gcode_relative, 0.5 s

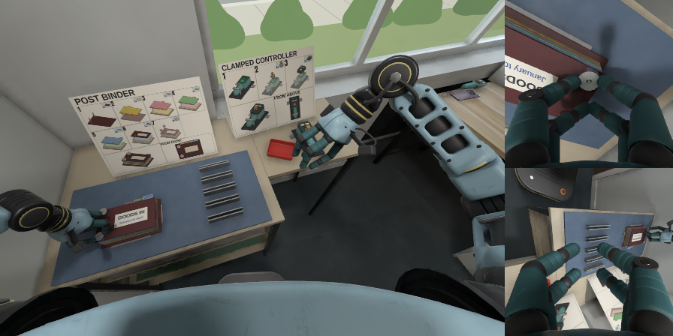R 390 -145 275, -19 54 -82, -27 78 57, 19, tips 19 -18 131, 19 18 131, -19 18 131, -19 -18 131. L 296 465 66, 7 5 -100, -65 76 0, 17, tips 19 17 130, 19 -17 130, -19 -4 126, -19 6 126. Base. Camera 123 -2 651, 54 -3 -84, -5 -100 0

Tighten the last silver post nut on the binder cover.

T1 G91 G1 X0.0 Y0.0 Z0.0 A0.0 B0.0 C0.0 S19.4
T2 G91 G1 X0.8 Y-0.6 Z0.0 A0.0 B0.0 C-2.4 S2.7
